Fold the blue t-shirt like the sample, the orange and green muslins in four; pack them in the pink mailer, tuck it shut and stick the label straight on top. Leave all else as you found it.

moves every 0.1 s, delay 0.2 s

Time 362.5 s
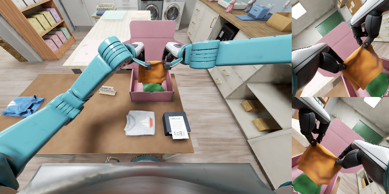C554 R523574355480591536485461591000t516544624i516559626m507545563e606526293 L497574355519591537485540409000t517463625i517448626m507455563e427581294 E500554

hold
hold
hold
hold
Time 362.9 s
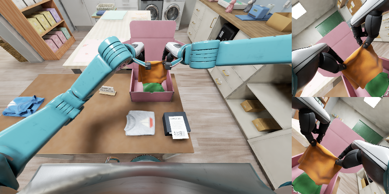C554 R523574355480591536485461591000t516544624i516559626m507545563e606526293 L497574355519591537485540409000t517463625i517448626m507455563e427581294 E500554

hold
hold
hold
hold
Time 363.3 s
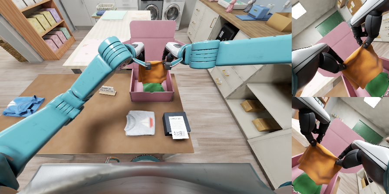C554 R523574355480591536485461591000t516544624i516559626m507545563e606526293 L497574355519591537485540409000t517463625i517448626m507455563e427581294 E500554

hold
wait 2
R500503500499500500500 L500503500499500500500
R500507500498500500500 L500507500498500500500
R499513501497500500500 L500513500497500500500
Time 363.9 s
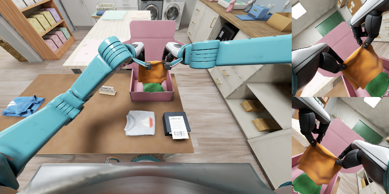C554 R523574355480591536485461591000t516544624i516559626m507545563e606526293 L497574355519591537485540409000t517463625i517448626m507455563e427581293 E500554

R499517501496500500500 L499517500496500500500
R500520501495500500500 L499520501495500499500
R500522501495499500500 L499522501494500499500
R500524501494499500500e495506504 L499523500494500500500
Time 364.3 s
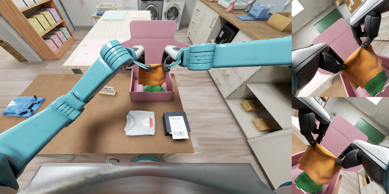C554 R523581355480593530485466593000t516544624i516559626m507545563e605529294 L497581355519593531485534407000t517463625i517448626m507455563e427584292 E500554

R500523501494500500500 L499523500494501500500
R500523501494500500500 L500524500494501500500
R500525500494500500500 L500524501494500500500
R500525501494500500500 L500525500493500500500
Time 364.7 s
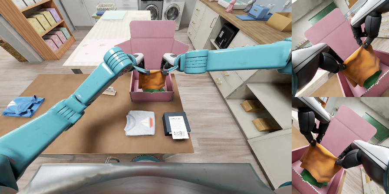C554 R523590355480595523484473595000t516544624i516559626m507545563e603532295 L496590355520595523484527405000t517463625i517448626m507455563e427587289 E500554

R500525500493500500500 L500525500493500500500
R500523500493500500500 L500524501494500500500
R500522501494500500500e494505504 L500522501494500500500
R500519505495500500500e492503505 L500519505495500500500
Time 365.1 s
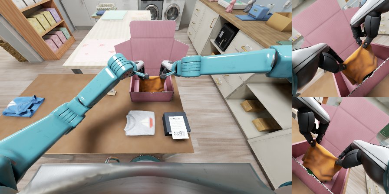C554 R523600354480597514484483597000t516544624i516559626m507545563e601536297 L496600354520597514485517403000t517463625i517448626m507455563e427589287 E500554

R500516510496500500500 L500516510496500500500
R500514517496500500500 L500514517496500500500
R501514522496500500500 L500513522496500500500
R500513524497500500500 L500513524497500500500
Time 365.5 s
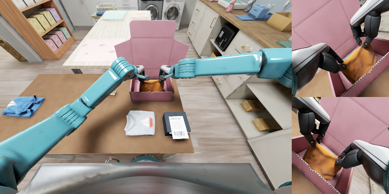C554 R523608357480598507484490598000t516543624i516559626m507545563e597538299 L496608357520598507484510402000t517463625i517448626m507455563e429589288 E500554

R500513523498500500500 L500514522498500500500e507491508
R500514520498500500500 L500515520498500500500
R500515519 L500515519
R500516518499500500500 L500515519499500499500
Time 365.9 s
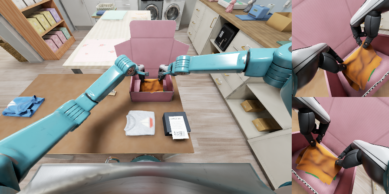C554 R523614367480598502484495599000t516543624i516559626m507545563e591541302 L496614366519598502484505401000t517463625i517448626m507455563e433585292 E500554

R500517518 L500516518
R500517517e483509505 L499517516500499500500
R500518514 L500518514
R500516512500501500500 L500517512500500500500
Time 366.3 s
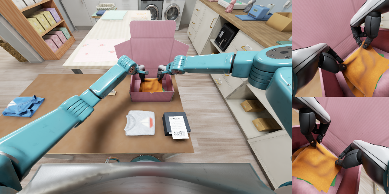C554 R522622375480598500484497599000t516543624i516559626m507545563e584545305 L496622375520598500485503401000t517463625i517448626m507455563e438583294 E500554

R501516510 L500515510
R501512508 L500512507
R500509505 L500509504
L500504502
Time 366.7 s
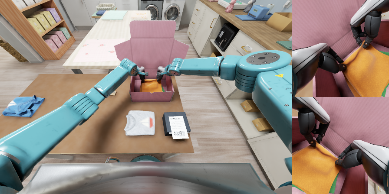C554 R523628379480598500484497599000t516543624i516559626m507545563e578550306 L496628379520598500485503401000t517463625i517448626m507455563e442582295 E500554

L500501501
R500500500
hold
hold
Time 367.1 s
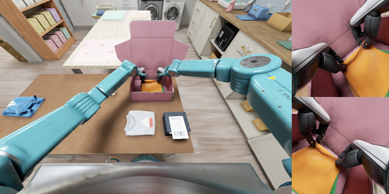C554 R522629380480598500484497599000t516543624i516559626m507545563e578551306 L496629380520598500485503401000t517463625i517448626m507455563e443582295 E500554

hold
hold
R500501499 L499500500
hold
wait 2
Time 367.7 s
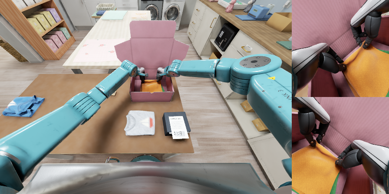C554 R522630380480598500484497599000t516543624i516559626m507545563e578551306 L496630380520598500485503401000t517463625i517448626m507455563e443582295 E500554

R500501501502500499500 L500501500503500500500
R500502501505499499500 L500503501505500500500
R500503501506499500500 L500504501506500500500
R500503501506500501500 L500504501506500500500
R500503502506500500500 L500504501507500501500
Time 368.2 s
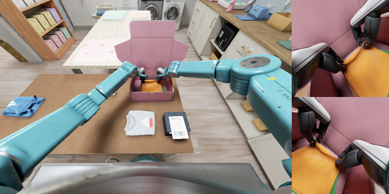C554 R523630380481598504484492598000t516543624i516559626m507545563e579552305 L496630380520598505485508401000t517463625i517448626m507455563e442584293 E500554

R500503501506500500500 L500504501506500501500
R500502501504500500500 L500502500504500500500
hold
L500500500
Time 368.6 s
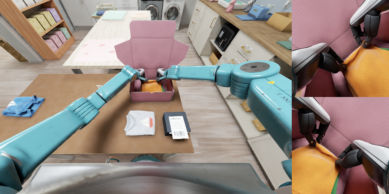C554 R522631381480597512484484597000t516543624i516559626m507545563e581556304 L496632381519597513485516403000t517463625i517448626m507455563e441586291 E500554

hold
hold
Rt500513495i503482493m500500501 Lt500484494i502517493m500500501
Rt499501498i501492496m500500502 Lt499494497i500505497m500501505
Rt499488501i500504499m500500506 Lt498506499i497490499m500499507
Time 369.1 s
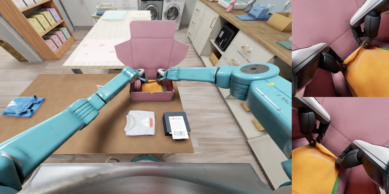C554 R522632381480597513484484597000t516543624i516559626m507545563e581556304 L496632381519597514485517403000t517463625i518448626m507455563e440586291 E500554

Rt499483500i500509499m500499506 Lt497511500i495485500m500501509
Rt499483500i499511500 Lt499513500i497484499m500501507
Rt499490500i499507500m499500503 Lt499508501i498490500
Rt500497500 Lt500503500i500497500
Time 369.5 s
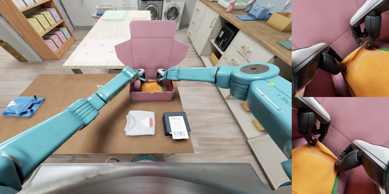C554 R522632381480597513484484597007t515532624i516563625m507544569e581556304 L496632381519597514485517403008t515469624i516438625m507455571e440586291 E500554

Rm500500502
Ri500499500m500500502 Lt500499500
Rt500504500i500498500m500499503 Li500501500
Rt501509499i501493499m500499501
Rt501513497i502488497m500500497
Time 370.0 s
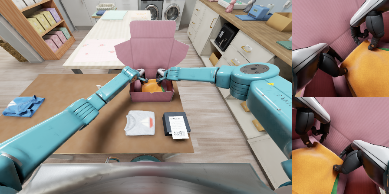C554 R522632381480597513484484597015t515526624i515568625m506544572e581556304 L496632381519597514485517403015t515474624i515432625m507456574e440586291 E500554

Rt501511497m500500497
Rt499493501i499505501m500500502
Rm500500502
Rm500500502
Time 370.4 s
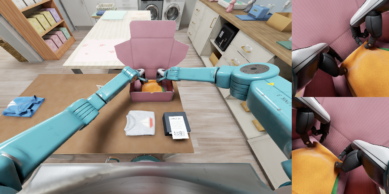C554 R522632381480597513484484597000t516537622i517558623m506543571e581556304 L496632381519597514485517403015t515474624i515432625m507456574e440586291 E500554

Rm500500502
hold
hold
R500500501503500500500 L500500502502500500500
R501499503505500500500e503504498 L499499503504500500500
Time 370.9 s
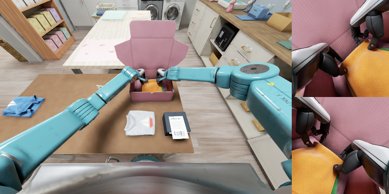C554 R522632381480597513484484597014t515526624i515567625m506543574e581556304 L496632381519597514485517403015t515474624i515432625m507456574e440586291 E500554

R502497503505500500500e504503498 L499496503505500499500
R501492503504500500500e505500499 L499492503504500500500
R501484502503500501500e508494499 L499484503503500500500
R501476502503500501500e509487500 L499476502502500500500
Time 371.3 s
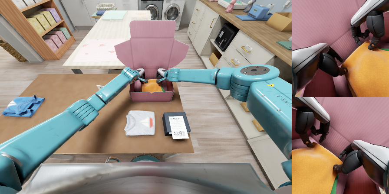C554 R523631382481596519484478596014t515526624i515567625m506543574e582557303 L496630382520596519485522404015t515474624i515432625m507456574e440587291 E500554

R501474500 L499473500502500500500
R501475498501500500500 L499475498502500500500
R501476496501500500500 L498477497
R501477495 L499477495501500500500
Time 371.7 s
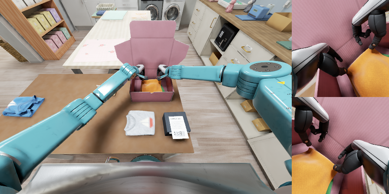C554 R523620383480595522484474595014t515526624i515567625m506543574e586551303 L495620383520595523485526405015t515474624i515432625m507456574e437586291 E500554

R501479494501500500500 L499479494501500500500
R501482494501500500500 L499482494
R501486495 L499487495e493497502
R501491497 L499490497
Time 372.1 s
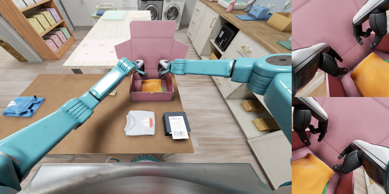C554 R524611381480595524484472595014t515526624i515567625m506543574e591547302 L495611381520595524485527405015t515474624i515432625m507456574e434586292 E500554

R500495498 L500495498500500500500
hold
hold
hold
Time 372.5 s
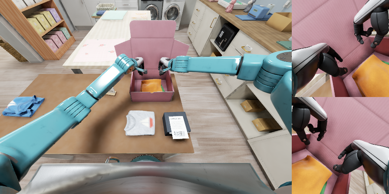C554 R524608380480595524484472595014t515526624i515567625m506543574e592545302 L495608379520595524485527405015t515474624i515432625m507456574e433585292 E500554

R500499497500498499500t500494500i500507500 L498498500501501500500t500506500i500494500
R499496493500495498500t500490500i500510500 L497496498501503501500t500510500i500490500
R498493489500492497500 L495493496501505502500
R498491486500490497500e506484498 L495491495501507502500
R496490482500488496500 L493490495501508502500
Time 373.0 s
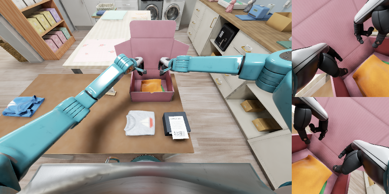C554 R524606377481595523477473594026t515518624i515575625m506543574e594543301 L494606379519595525481528406027t515482624i515424625m507456574e431584292 E500554

R494489480500487495500 L491489494501509503500
R492490479500486494500 L490489493501510503500
R490491479499485494500 L491490493501511503500
R488492480499485495500 L491492493501511503500
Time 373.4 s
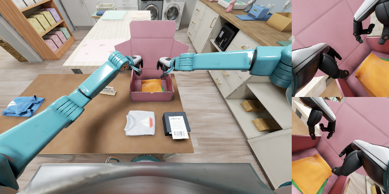C554 R522603370483596521461474588029t515516624i515577625m506543574e596535300 L491603376519595524470529409030t515484624i515423625m507456574e424582292 E500554

R487494480499485495500 L490495493501511503500
R487497480499486494500 L490497492501512503500
R487498481499486494500 L490498492501512503500
R485499481498486495500 L490499492501513503500
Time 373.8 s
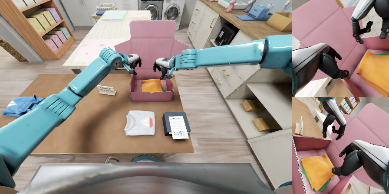C554 R516600360488598516439480576029t515516624i515577625m506543574e594528300 L486600373518596522452528417030t515484624i515423625m507456574e417580292 E500554

R483500481498485495500e485483503 L490500492501513503500
R480500481498485494500e483488505 L490500492500513503500
R478501482498486494500e482491504 L490501491500513504500
R475501482498486494500e482497506 L490502491500514504500
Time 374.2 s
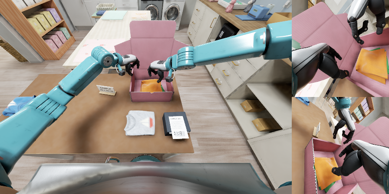C554 R511600353492599513424486564029t515516624i515577625m506543574e588521301 L482600370518596521438527427030t515484624i515423625m507456574e411577290 E500554

R473502482497485494500e481502507 L490502491500514503500
R470503482497485494500 L489502491500515503500
R468503482497485494500 L489502491500515503500
R466504482497486494500 L489503491500515503500
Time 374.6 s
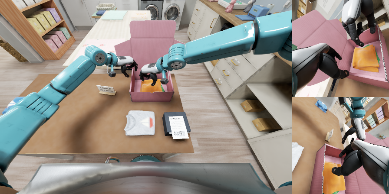C554 R500600345498600508412495547029t515516624i515577625m506543574e580521304 L478600366517597518423524441030t515484624i515423625m507456574e407575290 E500554

R465505483497486494500 L489505491500515503500
R463506483497486494500 L489507490500516503500
R462507483496485494500e462515505 L489507490500516503500
R463508485496487495500 L490507491500515502500
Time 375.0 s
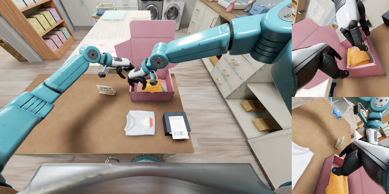C554 R486602337506600504404505527029t515516624i515577625m506543574e567526307 L473602362516598515411520460030t515484624i515423625m507456574e405574289 E500554

R468507487497489495500 L491507492499514502500
R475506491498491496500 L493507494499510502500
R483504494498494498500e483516499 L496504496500507501500
R491503497499497499500e491514500 L498502498
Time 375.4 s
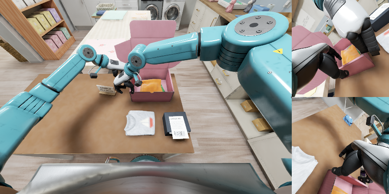C554 R472605331514599501401514509029t515516624i515577625m506543574e552532308 L469605358515598511404517480030t515484624i515423625m507456574e405573289 E500554

hold
hold
L500500500
hold
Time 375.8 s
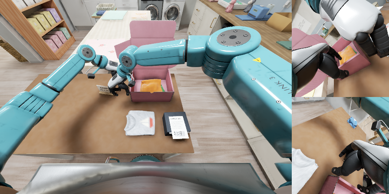C554 R468606330515599500401515504029t515516624i515577625m506543574e550536307 L468606357515598510403517484030t515484624i515423625m507456574e405573289 E500554

B500502500
B499506500
B499512500
R499500499 B499518500
B499524500
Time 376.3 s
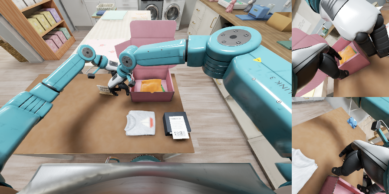C554 R468606330515599500401515505029t515516624i515577625m506543574e549536307 L468606357515598510403517484030t515484624i515423625m507456574e403573289 E500554

B498530500
L499500500500501500500 B498535500
B498540499
L500500500 B497545499
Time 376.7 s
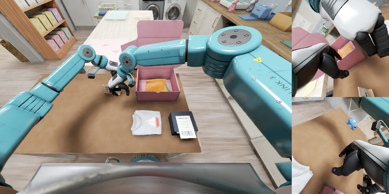C554 R468606330515599500401515505029t515516624i515577625m506543574e548536307 L468606357515598510403517484030t515484624i515423625m507456574e402573289 E500554

B497550500
B497554500
B497558500
B496561500
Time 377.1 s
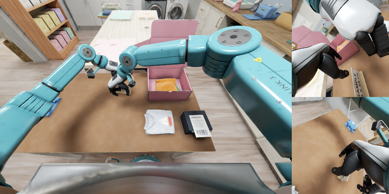C554 R469606330515599500401515505029t515516624i515577625m506543574e550536308 L468606357515598510403517485030t515484624i515423625m507456574e405573290 E500554

B496564499
B496567499
B496569500
B496570500
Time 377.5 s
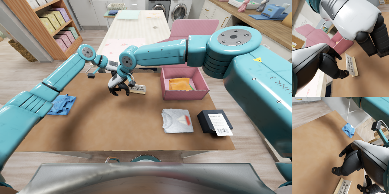C554 R469606330515599500401515505029t515516624i515577625m506543574e546536307 L468606357515598510403517485030t515484624i515423625m507456574e401573289 E500554

B496570499
B496571499
B496571500
B496571500
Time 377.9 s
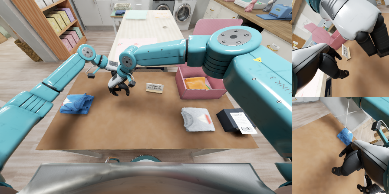C554 R469606330515599500401515505029t515516624i515577625m506543574e550536308 L468606357515598510403517485030t515484624i515423625m507456574e405573289 E500554

B496569500
B496568499
B496565499
B496563500
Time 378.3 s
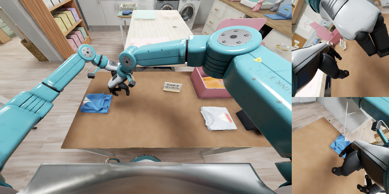C554 R469606330515599500401515505029t515516624i515577625m506543574e550536308 L469606357515598510403517485030t515484624i515423625m507456574e405573289 E500554

B497560500
B497556500
B497552500
B497547499
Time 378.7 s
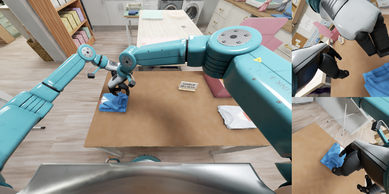C554 R469606330515599500401515505029t515516624i515577625m506543574e550536307 L469606357515598510403517485030t515484624i515423625m507456574e405573289 E500554

B498543499
B498538500
B498532500
B498526500
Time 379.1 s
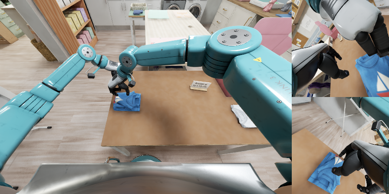C554 R469606330515599500401515505029t515516624i515577625m506543574e548536307 L469606357515598510403517485030t515484624i515423625m507456574e403573289 E500554

B499521500
B499515500
B499509500
hold
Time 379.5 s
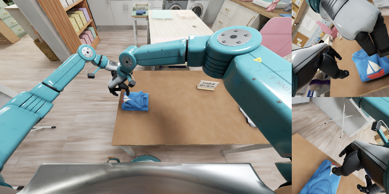C554 R469606330515599500401515505029t515516624i515577625m506543574e550536307 L469606357516598510403517485030t515484624i515423625m507456574e405573289 E500554

hold
hold
hold
hold
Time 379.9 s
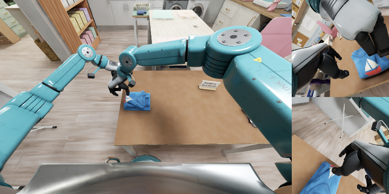C554 R469606330515599500401515505029t515516624i515577625m506543574e550536307 L468606357515598510403517485030t515484624i515423625m507456574e405573289 E500554

hold
Rt500501500 L500501500t500499500i500501500
R498503500t500505500i500496500 L499504500i500502500
R497507501500499499500e495511500 L497508499500501500500t500494500i500505500
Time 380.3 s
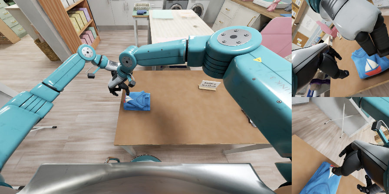C554 R469606330515599500401515505029t515517624i515577625m506543574e550536307 L468606357515598510403517485029t515484624i515423625m507456574e405573289 E500554

R495513501t500501500i500500501e494518499 L496513499499501499500t500498500i500502500
R494517501500499499500t500505500i500496500m500500499e493522498 L495517499499502499500t500497500i500503500
R494520501500498499500t500501500i500498500m500501500e491524497 L495521499t501491498i501509498m500500498
R495523502t500504500i500494499e491526496 L495524499499502499500t500499500i500502500m500500501
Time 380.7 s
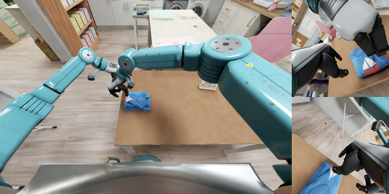C554 R467611330517599500401516503024t515520624i515575626m506543574e548542307 L467611356516598509403518486024t515480624i515426625m507456574e405575288 E500554

R496524502500499499500t500499500i499500500m500500501e492526495 L497525500t500493499i500507499m500500499
R498524501500499499500i500501500e493525495 L498525500t499503501i499496501m500500501
R499525500e495524494 L500526500
R500524500e497523494 L501525500t500504501
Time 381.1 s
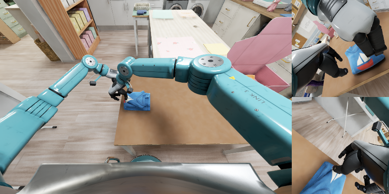C554 R465621331518598500402518501021t515522624i515572625m506544575e544553305 L466621356518598508402519488016t515475624i515432625m507456573e407579287 E500554

R502522500e499522494 L502523501
R503520500e500520494 L503520502
R504515501e501516495 L503514502
R503510500e501511496 L502510501
